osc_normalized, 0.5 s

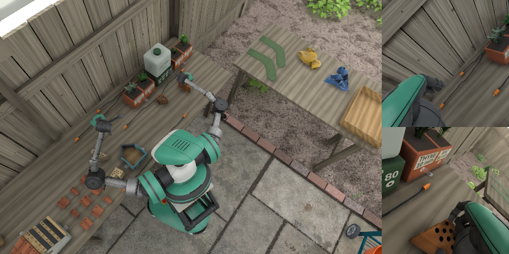R 647 -451 63, 1 1 -100, 43 -90 -1, 32, tips 16 14 111, 16 79 111, 6 44 68, -10 40 60, -21 39 55. L 512 235 341, 0 0 -100, -100 0 0, 96, tips 15 12 123, 21 -106 124, 4 -106 125, -13 -107 122, -28 -104 102. Base. Camera -208 286 1678, 29 -31 -91, -59 -80 8

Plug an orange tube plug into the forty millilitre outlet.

[-0.037, -0.011, -0.015, -0.001, -0.003, 0.020, 0.64, 0.000, 0.000, 0.000, 0.000, 0.000, 0.000, 0.000, 0.007, -0.027, 0.001, 0.006, -0.018, -0.006, 0.013, -0.027, 0.000, 0.000, 0.000, 0.000, 0.000, 0.000, -1.00, 0.000, 0.000, 0.000, 0.000, 0.000, 0.000, 0.000, 0.000, 0.000, 0.000, 0.000, 0.000, 0.000, 0.000, 0.000, 0.000, 0.000, 0.000]
